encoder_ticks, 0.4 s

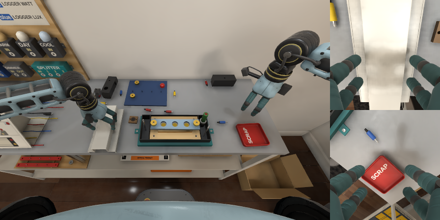R joints 108 71 -109 110 -85 89 -100, 435 -331 954, -3 -4 -100, 74 -67 0, 54, tips 19 -35 131, 19 35 131, -19 35 131, -19 -35 131. L joints 89 67 -105 119 -98 77 -36, 405 258 859, -1 0 -100, 1 -100 0, 66, tips 19 41 131, 19 -41 131, -19 -41 131, -19 41 131. Torso joints 674. Base. Head 0 55. Camera 125 0 1363, 57 0 -82, 0 -100 0
3282,2856,809,3297,1075,3065,911,54,19,-35,131,19,35,131,-19,35,131,-19,-35,131,3063,2808,858,3399,938,2921,1634,66,19,41,131,19,-41,131,-19,-41,131,-19,41,131,674,0,0,2048,2048,2675

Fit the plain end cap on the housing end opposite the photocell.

3281,2856,809,3298,1075,3064,911,54,19,-35,131,19,35,131,-19,35,131,-19,-35,131,3051,2801,839,3390,920,2894,1637,67,19,42,131,19,-41,131,-19,-41,131,-19,41,131,674,0,0,2048,2049,2674
